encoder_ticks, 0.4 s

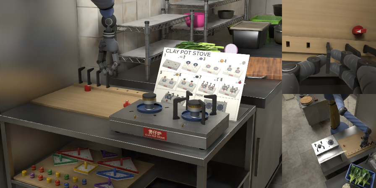R joints 81 46 -104 47 -69 11 34, 901 -648 897, 2 5 -100, 49 87 5, 5, tips 0 -16 177, 15 12 179, -15 12 178. Torso joints 861. Base. Camera -1323 -909 1450, 96 4 -29, 4 -100 -2
2975,2567,860,2587,1263,2178,2432,5,0,-16,177,15,12,179,-15,12,178,861,0,0,2048

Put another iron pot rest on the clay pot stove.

2986,2578,864,2606,1252,2172,2436,0,0,-1,170,15,2,174,-15,2,174,861,0,0,2048
